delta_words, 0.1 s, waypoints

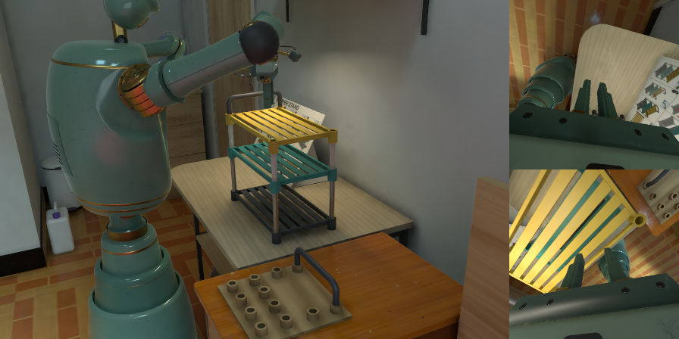R 27 312 1373, 1 100 0, -17 0 -99, 36. L -315 403 1875, 1 100 0, 92 -1 39, 14. Base. Camera 714, -2 35 94, 100 5 0

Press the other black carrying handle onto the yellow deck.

R right 8 down 6 near 30 tipnear 1 cw 5 L right 0 tipaway 0 B500500500
